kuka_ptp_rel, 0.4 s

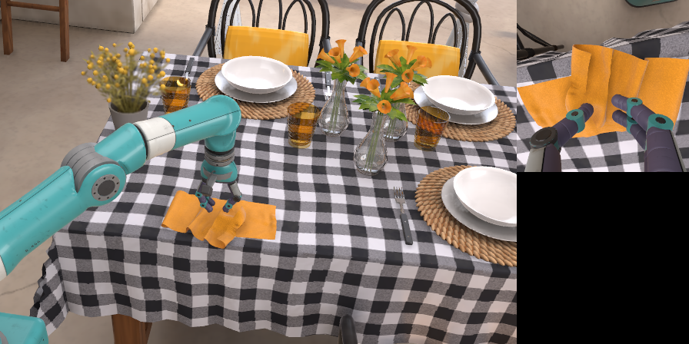R joints 44 59 32 -33 106 -162, 450 -372 821, 3 -1 -100, 10 99 -1, 19, tips 0 -17 123, 10 16 123, -10 16 123. Torso joints 380. Camera -504 -508 1628, 80 5 -59, 12 -99 7

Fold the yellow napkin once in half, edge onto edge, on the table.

PTP_REL {A1 3.11, A2 1.23, A3 1.82, A4 10.12, A5 -6.53, A6 8.95}
GRIP(5.5)
SET_thumb({thumb_x 0.0, thumb_y 3.1, thumb_z -1.0})
SET_index({index_x 0.0, index_y -1.3, index_z -0.9})
SET_middle({middle_x 0.0, middle_y -1.8, middle_z 0.1})
